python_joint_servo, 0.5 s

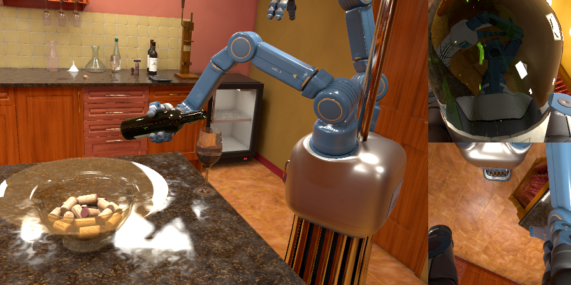R joints -38 21 22 68 -19 109 -34, 308 44 545, 0 0 -100, 0 100 0, 115, tips 0 -72 116, 15 70 117, -15 70 117. L joints 0 60 -24 88 88 -89 129, 482 486 190, -15 99 1, 36 4 93, 47, tips 0 36 115, 15 -33 117, -15 -33 117. Torso joints 431. Camera -326 1395 576, 51 -79 -33, -82 -57 9
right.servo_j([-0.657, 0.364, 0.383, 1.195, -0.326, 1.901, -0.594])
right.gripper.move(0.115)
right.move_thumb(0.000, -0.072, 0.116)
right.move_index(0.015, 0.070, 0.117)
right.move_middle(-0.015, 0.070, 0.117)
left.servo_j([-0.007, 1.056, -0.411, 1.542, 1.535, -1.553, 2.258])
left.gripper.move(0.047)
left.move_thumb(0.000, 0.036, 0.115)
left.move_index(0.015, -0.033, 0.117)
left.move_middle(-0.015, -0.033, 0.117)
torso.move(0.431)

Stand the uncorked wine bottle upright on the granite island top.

right.servo_j([-0.656, 0.360, 0.384, 1.200, -0.325, 1.899, -0.594])
left.servo_j([-0.015, 1.134, -0.477, 1.536, 1.349, -1.493, 2.072])
left.gripper.move(0.032)
left.move_thumb(0.000, 0.015, 0.107)
left.move_index(0.014, -0.012, 0.108)
left.move_middle(-0.016, -0.012, 0.108)
